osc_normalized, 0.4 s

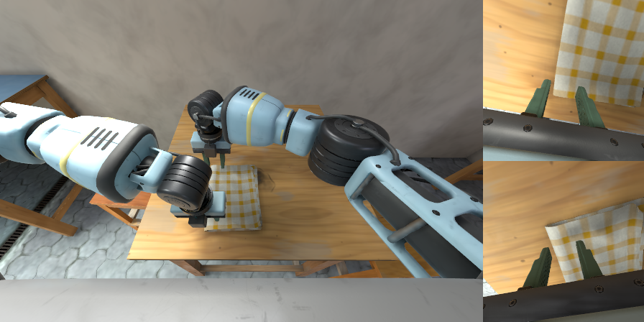R 543 89 804, -8 2 -100, -1 -100 -2, 39. L 363 92 803, 7 0 -100, 0 -100 0, 40. Base. Head 0 52. Camera 209 0 1243, 62 0 -78, 0 -100 0

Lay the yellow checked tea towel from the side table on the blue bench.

[0.007, 0.015, -0.087, -0.040, -0.006, 0.014, 0.23, -0.001, 0.002, -0.089, -0.040, 0.000, 0.006, 0.22, 0.000, 0.000, 0.000, 0.000, 0.000]
